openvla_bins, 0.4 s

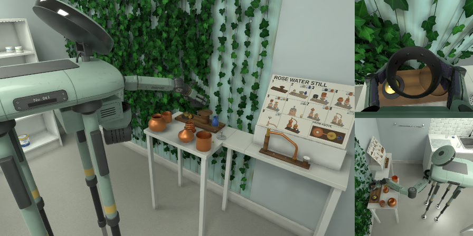R 145 -126 1528, 56 29 77, 72 29 -63, 99. Base. Camera 724, -2 -90 -44

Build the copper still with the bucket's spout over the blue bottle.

82 146 173 128 104 117 193 128 128 128
